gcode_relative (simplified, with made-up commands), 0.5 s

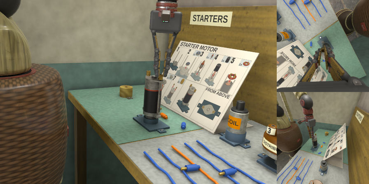R 487 -61 197, 0 0 -100, -87 50 0, 11. Camera 61 -741 347, 44 86 -27, 90 -44 6

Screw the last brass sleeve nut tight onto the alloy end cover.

G91 G1 X-0.5 Y-0.2 Z-0.1 A-0.4 B0.3 C-56.5 S1.8
